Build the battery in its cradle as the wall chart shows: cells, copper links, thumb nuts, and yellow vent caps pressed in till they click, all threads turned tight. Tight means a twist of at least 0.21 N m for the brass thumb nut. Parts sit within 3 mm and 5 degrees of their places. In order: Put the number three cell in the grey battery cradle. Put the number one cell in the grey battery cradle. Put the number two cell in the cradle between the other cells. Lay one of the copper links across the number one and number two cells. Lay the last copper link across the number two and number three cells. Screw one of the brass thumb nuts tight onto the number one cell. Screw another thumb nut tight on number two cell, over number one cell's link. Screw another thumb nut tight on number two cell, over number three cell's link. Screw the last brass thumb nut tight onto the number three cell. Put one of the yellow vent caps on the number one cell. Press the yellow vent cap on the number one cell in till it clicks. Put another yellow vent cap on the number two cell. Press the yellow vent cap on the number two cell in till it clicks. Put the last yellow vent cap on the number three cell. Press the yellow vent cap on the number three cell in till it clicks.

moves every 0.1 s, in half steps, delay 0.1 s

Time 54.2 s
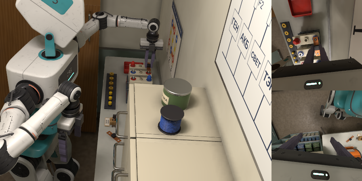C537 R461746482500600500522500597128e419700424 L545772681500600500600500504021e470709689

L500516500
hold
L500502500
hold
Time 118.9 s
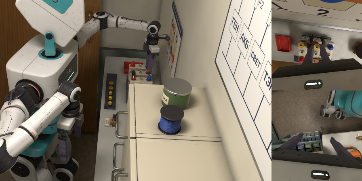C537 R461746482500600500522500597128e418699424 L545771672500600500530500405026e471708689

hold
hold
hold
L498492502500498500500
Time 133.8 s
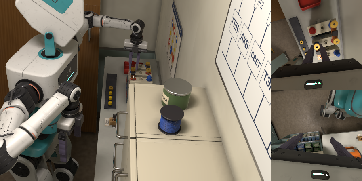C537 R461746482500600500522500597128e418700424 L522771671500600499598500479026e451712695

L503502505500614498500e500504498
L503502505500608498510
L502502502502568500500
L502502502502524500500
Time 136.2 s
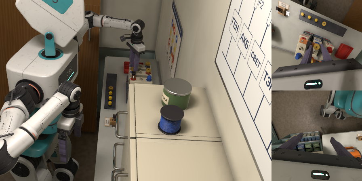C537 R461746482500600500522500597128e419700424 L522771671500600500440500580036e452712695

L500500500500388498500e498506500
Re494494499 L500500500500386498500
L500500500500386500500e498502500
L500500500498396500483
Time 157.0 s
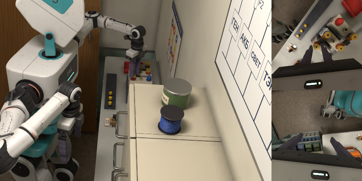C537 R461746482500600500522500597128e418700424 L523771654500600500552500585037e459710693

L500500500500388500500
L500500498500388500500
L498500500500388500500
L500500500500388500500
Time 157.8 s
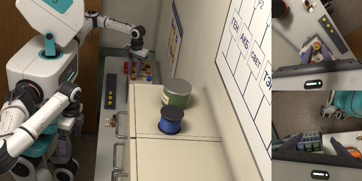C537 R461746482500600500522500597128e418700424 L523771654500600500408500539037e459710693

L500502500500396500483
L500500500500436500500
hold
L500500500500498500500
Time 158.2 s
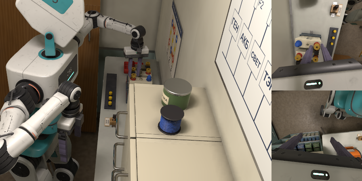C537 R461746482500600500522500597128e418700424 L523771654500600500405500470037e459710693

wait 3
L502500500500500500493
hold
hold
L502500500500548500500
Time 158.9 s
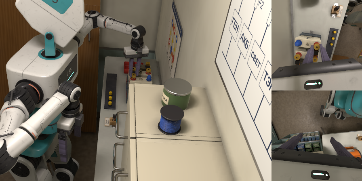C537 R461746482500600500522500597128e418700424 L523771654500600500405500469026e459710693

L502500500500598500500
L502500500500616500500
L502500500500616500500
L502500500500616500500
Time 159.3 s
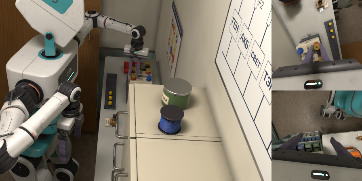C537 R461746482500600500522500597128e418700424 L523771654500600500404500527026e459710693

L502500500500616500500
L502502500500618500500
L502502500498616500500
L502502500498616500500
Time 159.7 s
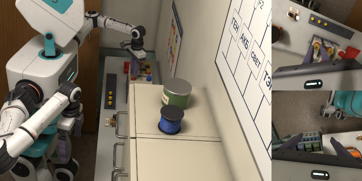C537 R461746482500600500522500597128e418700424 L523771654500600501460499591026e460710693

L502502500498616500500
L502502500498616500500
L502502500500616500500
L502502500500616500500
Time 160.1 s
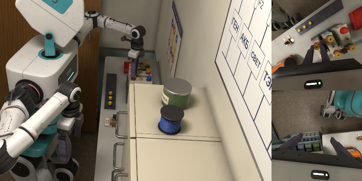C537 R461746482500600500522500597128e418700424 L523771654500600500545500589026e459710693

L502502500498614500500
L502502500498614500500
L502502502500616500500
L502502502500616500500
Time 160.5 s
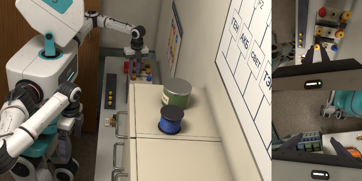C537 R461746482500600500522500597128e418700424 L523771654500600500597500522026e459710693

L502502502500614500500
L502502500500614500500
L502502500500616500500
L502502502500616500500
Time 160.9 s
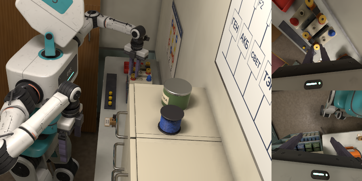C537 R461746482500600500522500597128e418700424 L522771654500600500579500439026e459710693

L502502502500608500510
L502502500498566498500
L502502500498522498500
L502502500500504500500
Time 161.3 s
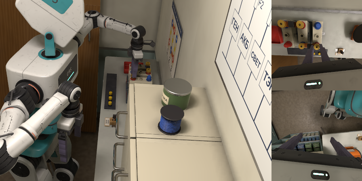C537 R461746482500600500522500597128e418700424 L522771654500600500519500402026e459709693

hold
hold
L502502500498492500500
L500502500500452500500
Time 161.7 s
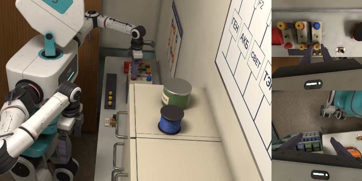C537 R461746482500600500522500597128e418700424 L523771654500600500517500401036e459710693

L500502502500410500500
L498502500500392500500
L496502499500388500500
L498502498500388500500
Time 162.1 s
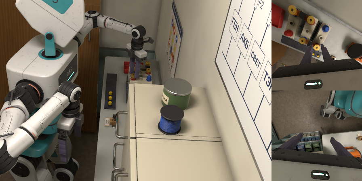C537 R461746482500600500522500597128e418700424 L523771654500600500568500426036e459709693

L498502500500388500500
L500500500498388500500
L500498500498386500500
L500498500500386500500
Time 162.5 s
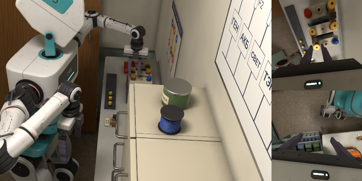C537 R461746482500600500522500597128e418700424 L523771654500600500600500503036e459709694

L500500500500388500500
L500500500500390500500
L500500500500388500500
L499502504500388502500
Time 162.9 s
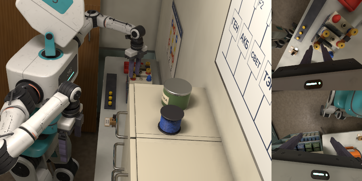C537 R461746482500600500522500597128e418700424 L523771653500600500563500577036e459709693

L500502500500388500500
L500502498500388500500
L498502498500388500500
L498502500500388502500
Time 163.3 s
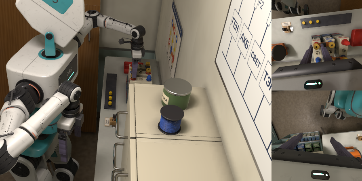C537 R461746482500600500522500597128e418700424 L523771654500600500482500598036e459709693

L498500500498388500500
L498500500498388500500
L498502500500388500500
L502502500500388500500
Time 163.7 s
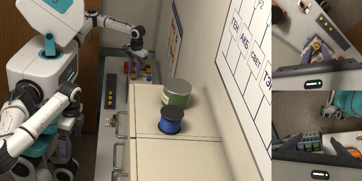C537 R461746482500600500522500597128e418700424 L522771654500600500414500551036e459709694

L502500500500396500483
L500498500500434500500
hold
hold
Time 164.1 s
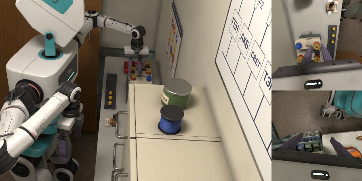C537 R461746482500600500522500597128e418700424 L523771654500600500401500483028e459709693

hold
hold
L500500500500548500493
L500500500500598500500
L500500500500614500500
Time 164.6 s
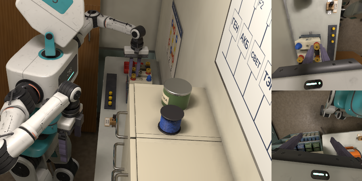C537 R461746482500600500522500597128e418700424 L522771654500600500400500496026e459709693

L500500500500614500500
L500500500500616500500
L500500500500616500500
L500502500498614502500
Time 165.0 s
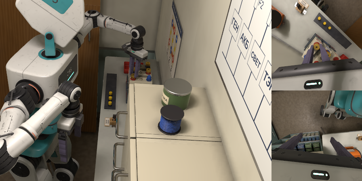C537 R461746482500600500522500597128e418700424 L523771654500600501433500575026e459709693

L500502500498614502500
L500502500500616500500
L500502500500616500500
L500502502500616500500
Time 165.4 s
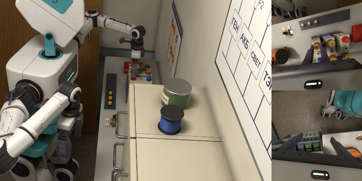C537 R461746482500600500522500597128e418700424 L523771654500600500515500599026e459709693

L500502502500616500500
L500502502500616500500
L500502502500616500500
L500502502500614500500
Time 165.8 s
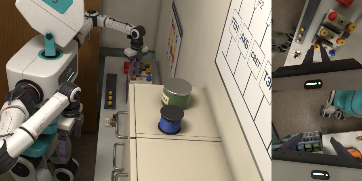C537 R461746482500600500522500597128e418700424 L523771654500600500586500551026e459709693

L500502502500614500500
L502502502500616500500
L502502502500616500500
L502502502500614500500
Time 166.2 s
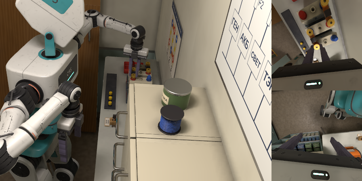C537 R461746482500600500522500597128e418700424 L522771654500600500594500466026e459709693

L502502502500614500500
L502504502500616500500
L502504502500608500510
L502504502500566500500
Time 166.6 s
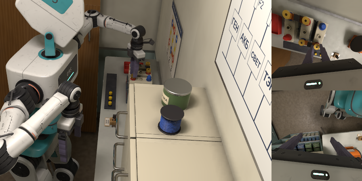C537 R461746482500600500522500597128e418700424 L522771654500600500534500406026e459709693

L502504502500524500500
L502504502
L502504500500492500500
L502502500500450500500
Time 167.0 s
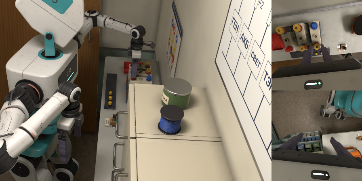C537 R461746482500600500522500597128e418700424 L522771654500600500504500400036e459709693

L502502500500408500500
L498502500500390500500
L496502499500388500500
L498502500500388500500
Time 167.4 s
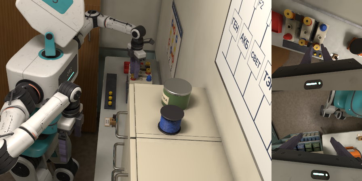C537 R461746482500600500522500597128e418700424 L523771654500600500558500418036e459709693

L500502500500388500500
L500502498498388500500
L500498500500388500500
L500498500500388500500
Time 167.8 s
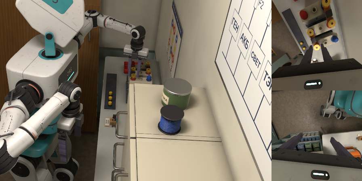C537 R461746482500600500522500597128e418700424 L522771654500600500600500490036e459709693

L502500498500388500500
L500500500500388500500
L500500500500388500500
L498500502500388500500
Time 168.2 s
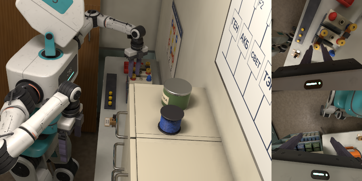C537 R461746482500600500522500597128e418700424 L523771654500600500573500569036e459709693

L499502504500388500500
L500502502500388502500
L498502500500388502500
L498502500500388500500
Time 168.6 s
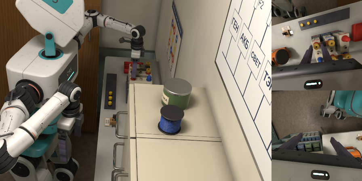C537 R461746482500600500522500597128e418700424 L523771654500600500495500600036e459709693

L498502500500388500500
L498502500500388500500
L498502498500388500500
L498502498498388500500
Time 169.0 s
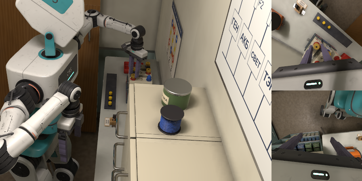C537 R461746482500600500522500597128e418700424 L523771654500600501421500562036e459708693

L500500498498394500483
L502498500500434500500
L502500500500478500500
hold
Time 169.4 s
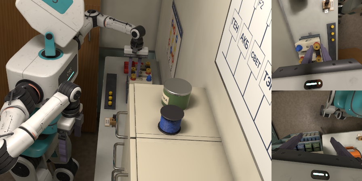C537 R461746482500600500522500597128e418700424 L522771654500600500400500496027e459709693

hold
L500500500500500500492
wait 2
L500500500500546500500
L500500500500592500500
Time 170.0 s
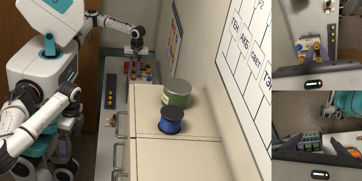C537 R461746482500600500522500597128e418700424 L522771654500600500400500499026e459708693

L500500500500606500500
L500500500500606500500
L500500500500608500500
L500502500500608500500
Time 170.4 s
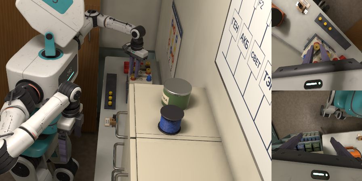C537 R461746482500600500522500597128e418700424 L523771654500600501430499571026e459709693

L500502500498608500500
L500502502498608500500
L500502502500608500500
L500502502500608500500
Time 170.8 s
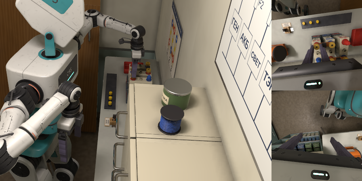C537 R461746482500600500522500597128e418700424 L523771654500600500505500600026e459708693

L500502502500606500500
L500502502500606500500
L500502502500608500500
L500502502500608500500
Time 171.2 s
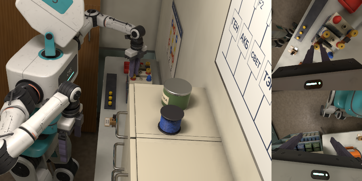C537 R461746482500600500522500597128e418700424 L522771654500600500576500565026e459708693

L500502502500608500500
L500502502500608500500
L500502502502606500500
L500502502502606500500
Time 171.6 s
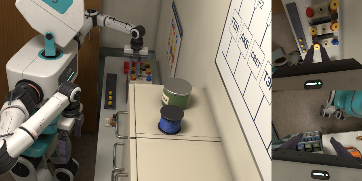C537 R461746482500600500522500597128e418700424 L522771654500600500599500488026e459708694

L500502502500608500500
L500502502500608500500
L502504502500608500500
L502504502500608500500
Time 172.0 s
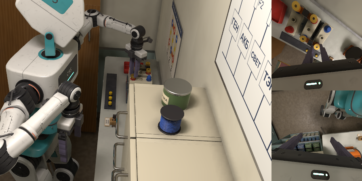C537 R461746482500600500522500597128e418700424 L522771654500600500559500419026e459708693

L502504502500606500500
L502504502500600500500
L500504502500564500500
L500504502500524500500
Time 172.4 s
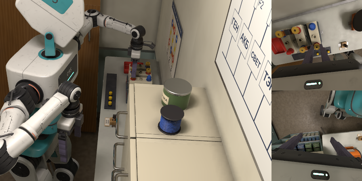C537 R461746482500600500522500597128e418700424 L523771654500600500489500401027e459708693

hold
hold
L500500500
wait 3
L500500500500500500510
L500500500500500500509
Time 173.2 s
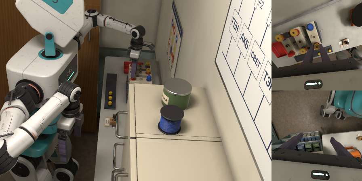C537 R461746482500600500522500597128e418700424 L522771654500600500484500401027e459708693

hold
hold
L498496500
L494482501500496500500
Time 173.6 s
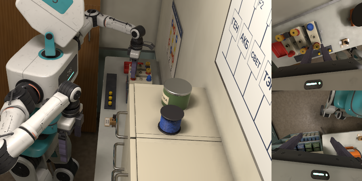C537 R461746482500600500522500597128e418700424 L522771654500600500484500401036e459708693

L480478501500488500500
L451498500500472500500
L429528500500454500500
L426558506500440500500
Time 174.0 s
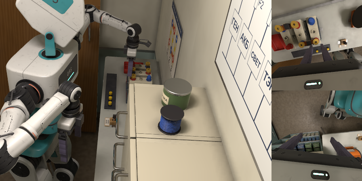C537 R461746482500600500522500597128e418700424 L515770654500600500500500400036e454702694

L431580511500434500500
L435590513498434500500
L439586514498436500500
L447572513500444500500
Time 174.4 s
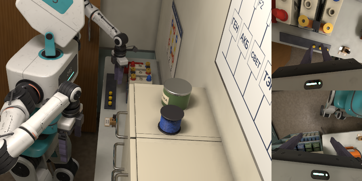C537 R461746482500600500522500597128e418700424 L499787656500600500548500412036e443688693

L460558509500458500500
L477544506500474500500
L489530502500488500500
L498514502500496500500
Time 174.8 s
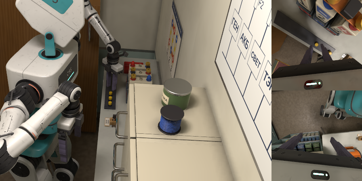C537 R461746482500600500522500597128e418700424 L492799658500600500570500429036e442686692

hold
hold
L500524498
L498546498
